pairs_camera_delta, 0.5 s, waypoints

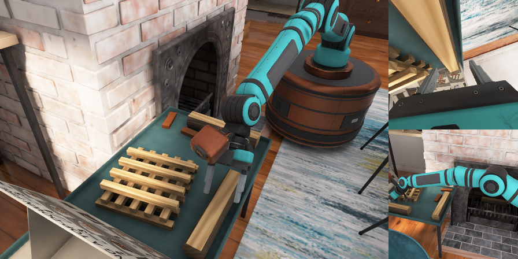R 72 166 712, -23 97 -7, 88 18 -43, 74. Base. Camera 1100, 3 -80 -60

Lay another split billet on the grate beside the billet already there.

position x=-7 y=+52 z=+39 rotation rx=-0.5 ry=+0.7 rz=+0.0 | base forward=+0 left=+0 turn_left=+0.0
